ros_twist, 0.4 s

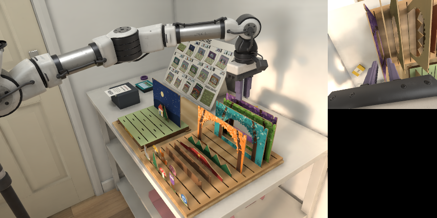R 918 -151 186, 0 -1 -100, -100 -1 0, 24. Base. Camera 344 -685 591, 39 77 -50, 86 -50 -9

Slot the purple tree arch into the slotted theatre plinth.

twist: {linear: {x: -0.001, y: -0.051, z: -0.058}, angular: {x: 0.00, y: 0.00, z: 0.00}}
gripper: {position: 0.024}
cmd_vel: {linear: {x: 0.000, y: 0.000}, angular: {z: 0.000}}
